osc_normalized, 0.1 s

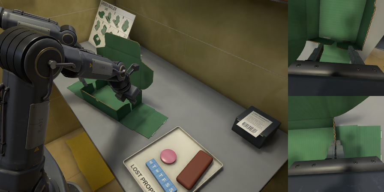R 545 -83 57, 41 6 -91, 14 -99 0, 2. L 490 148 92, 19 -12 -97, -97 -16 -17, 68. Base. Camera 131 -570 623, 54 54 -65, 70 -71 -1

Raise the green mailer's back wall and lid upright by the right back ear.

[0.000, 0.000, 0.000, 0.000, 0.000, 0.000, 0.94, 0.017, 0.001, -0.025, -0.025, 0.074, -0.013, -0.23, 0.000, 0.000, 0.000]
